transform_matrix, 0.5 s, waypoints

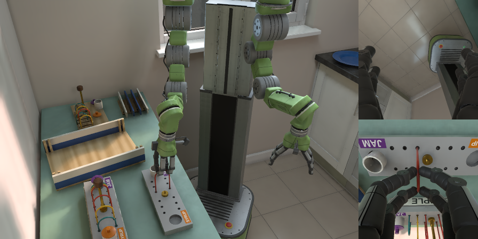R 580 -73 129, 11 -9 -99, 74 67 2, 0, tips 18 -8 147, 18 8 147, -18 8 146, -18 -8 146. L 370 379 127, 0 0 -100, 0 -100 0, 126, tips 18 74 147, 18 -74 147, -18 -74 147, -18 74 147. Base. Camera 1428 335 974, -78 -31 -55, -36 93 -1
right matrix: -0.666 0.738 0.112 0.580 0.732 0.675 -0.095 -0.073 -0.146 0.019 -0.989 0.129; gripper: 0.000; thumb: 0.018 -0.008 0.147; index: 0.018 0.008 0.147; middle: -0.018 0.008 0.146; ring: -0.018 -0.008 0.146
left matrix: 1.000 0.000 -0.002 0.370 0.000 -1.000 0.000 0.379 -0.002 0.000 -1.000 0.127; gripper: 0.126; thumb: 0.018 0.074 0.147; index: 0.018 -0.074 0.147; middle: -0.018 -0.074 0.147; ring: -0.018 0.074 0.147
base: 0.000 0.000 0.000

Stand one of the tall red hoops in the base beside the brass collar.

right matrix: -0.703 0.701 0.123 0.580 0.695 0.713 -0.091 -0.073 -0.152 0.021 -0.988 0.123; thumb: 0.018 -0.001 0.144; index: 0.018 -0.001 0.142; middle: -0.018 -0.002 0.142; ring: -0.018 0.001 0.142
left matrix: 1.000 0.000 -0.001 0.370 0.000 -1.000 0.000 0.379 -0.001 0.000 -1.000 0.127
